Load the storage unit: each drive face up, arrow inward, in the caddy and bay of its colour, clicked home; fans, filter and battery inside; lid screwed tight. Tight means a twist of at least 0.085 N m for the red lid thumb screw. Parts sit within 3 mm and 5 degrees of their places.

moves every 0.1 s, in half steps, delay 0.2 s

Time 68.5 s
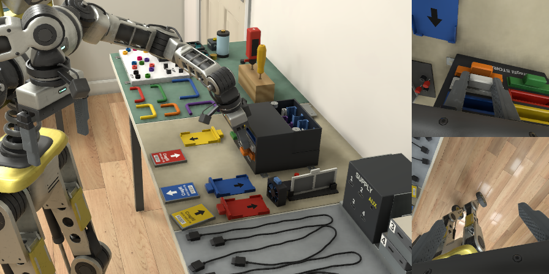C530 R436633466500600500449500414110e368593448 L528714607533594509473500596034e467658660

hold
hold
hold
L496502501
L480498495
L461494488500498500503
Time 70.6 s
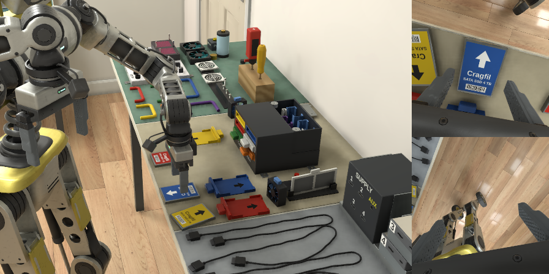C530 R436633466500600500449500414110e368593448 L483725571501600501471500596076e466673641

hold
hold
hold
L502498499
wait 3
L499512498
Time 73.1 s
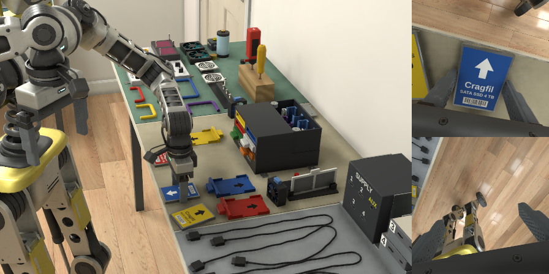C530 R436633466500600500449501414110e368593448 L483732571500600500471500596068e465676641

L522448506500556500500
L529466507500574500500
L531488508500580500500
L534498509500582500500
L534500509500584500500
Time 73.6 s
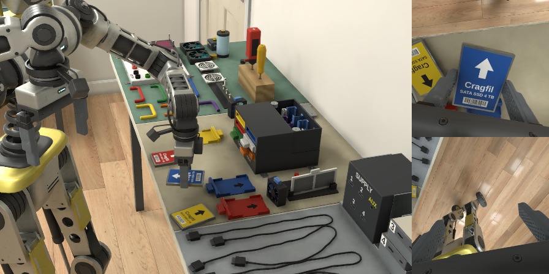C530 R436633466500600500449500414110e368593448 L488721572500600500515500599068e470669642

L533500507500584500500
L536500509500582500500
L536498509500582500500
L533498507500584500500
L531500508500584500500
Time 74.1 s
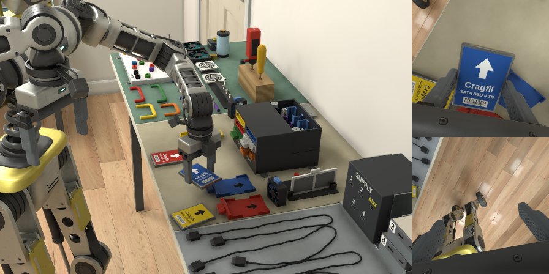C530 R436633466500600500449501414110e368593448 L498721575500600500580500560068e474662643

L533500507500582500500
L536500509499582498500
L533500507500584500500
L534500509500584500500
L533498507500584500500
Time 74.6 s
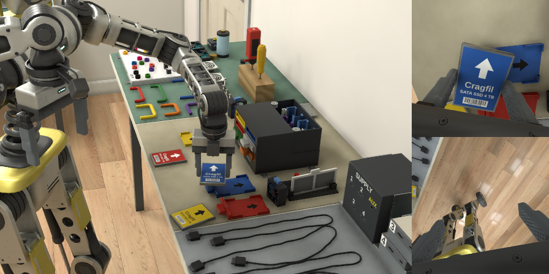C530 R436633466500600500449501414110e368593448 L507721577500600500599500486068e477656642

L534500509500584500500
L533500507500584500500
L531504508500582500500
L531510506500576500500
L522524506500556500500
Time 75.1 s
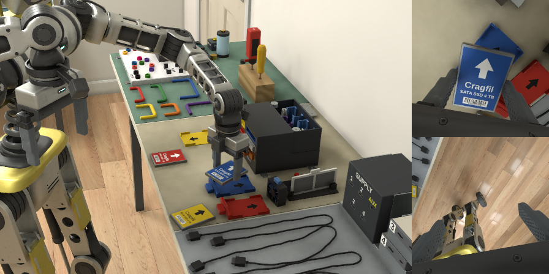C530 R436633466500600500449500414110e368593448 L516721579500600500560500420068e480652640

L512534505500534500500
L505526503499516498500
L502508499
hold
hold
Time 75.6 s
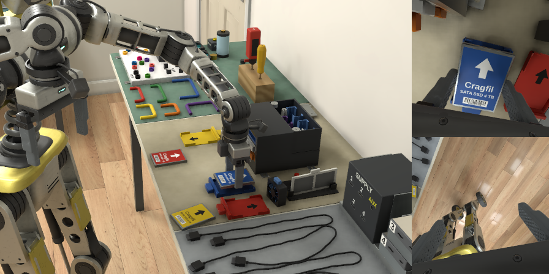C530 R436633466500600500449500414110e368593448 L520727580501600500527500404068e480653638

L500508500501500502500
L498516501
L498518499
L500516500
L500514500
L500512500
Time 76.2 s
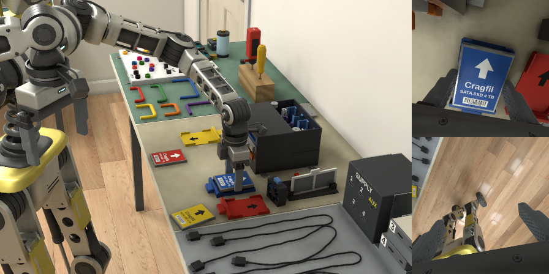C530 R436633466500600500449501414110e368593448 L520730580500600500527500404068e480654637

hold
L500502500
hold
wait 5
L500502500500500500510
L500502500500500500506
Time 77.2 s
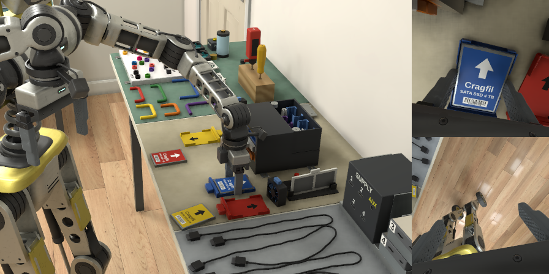C530 R436633466500600500449501414110e368593448 L520732580500600500527500404068e479656636

hold
hold
L498492501
L498476501
L493458498501500496495
L479444493504500491500
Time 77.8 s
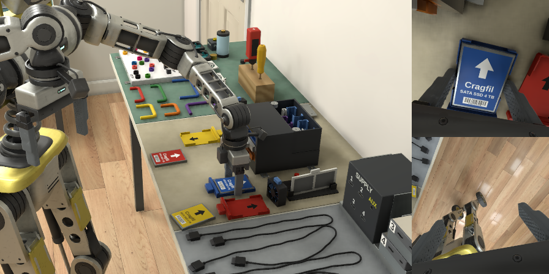C530 R436633466500600500449501414110e368593448 L520732580500600500527500404074e479655636

L457448487507500481490
L437468482509500473500
L428492481510500468491
L430506480509500466500
L448518483507500473500
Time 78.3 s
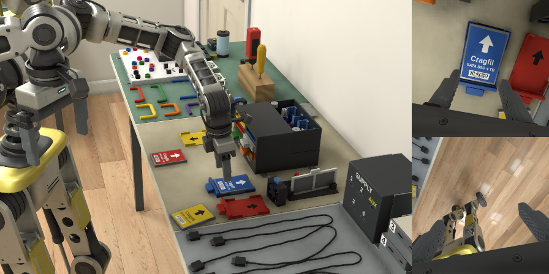C530 R436633466500600500449501414110e368593448 L511720578514599505527501404059e480651642

L478530494504500486500
L498528501501500496500
L502516501
hold
hold
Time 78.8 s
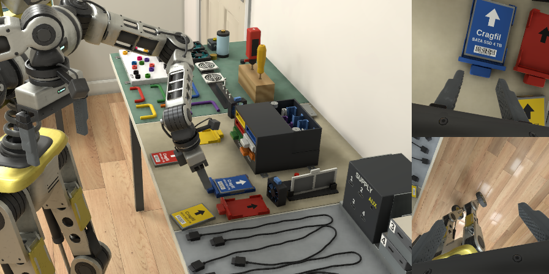C530 R436633466500600500449500414110e368593448 L500725575533594510527501404050e479655639

L504510501
L509520504
L509524504
L509522502
L504516501
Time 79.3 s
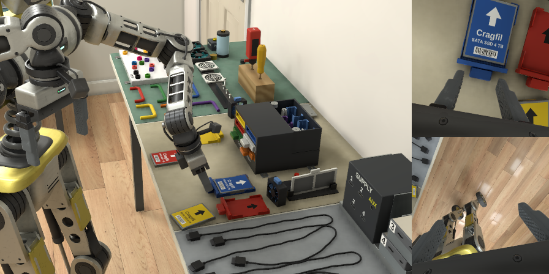C530 R436633466500600500449500414110e368593448 L502728575533594510527500404050e478656639

L502510501
L502504499
hold
hold
L500498500500500500473
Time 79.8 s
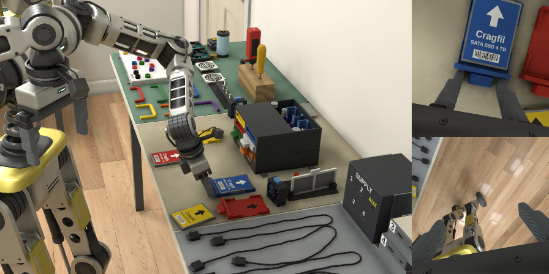C530 R436633466500600500449501414110e368593448 L503732575533594510527500404050e478657638

hold
L500500500
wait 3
L498480501
L495458504
L472444520
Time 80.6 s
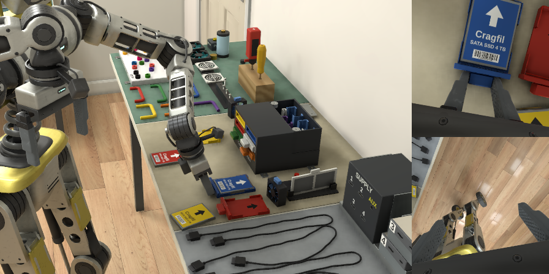C530 R436633466500600500449501414110e368593448 L503731575533594509527500404034e478657638

L452440543
L453436561
L468436571
L496440576
L523450575
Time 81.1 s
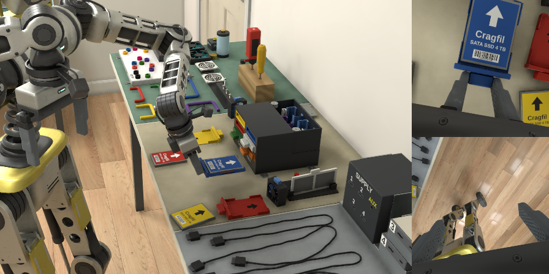C530 R436633466500600500449501414110e368593448 L495717583533594509527500404034e477651649

L540470553
L543488527500500500500
L527496509
L511498501
hold
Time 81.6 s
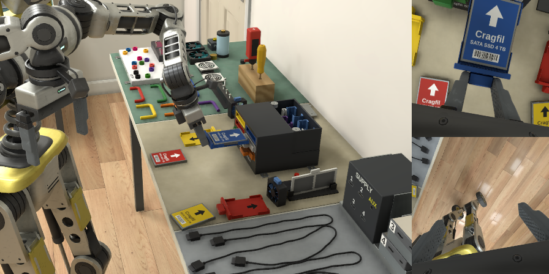C530 R436633466500600500449501414110e368593448 L500707599532594509527500404034e471642664

hold
L505502503499502498500
L512502505501504498500
L516500506
L522498504499500498500
